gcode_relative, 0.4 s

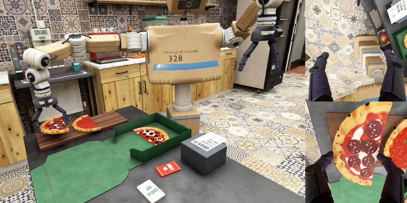R 285 -677 73, -2 3 -100, -49 87 4, 100, tips 0 -59 147, 0 57 147. L 414 199 312, 0 0 -100, 0 -100 0, 126, tips 0 75 146, 0 -74 147. Base. Camera 1125 -279 465, -93 7 -35, 10 99 -4

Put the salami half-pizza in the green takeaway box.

T1 G91 G1 X23.4 Y66.7 Z15.3 A0.0 B0.0 C0.0 S84.8
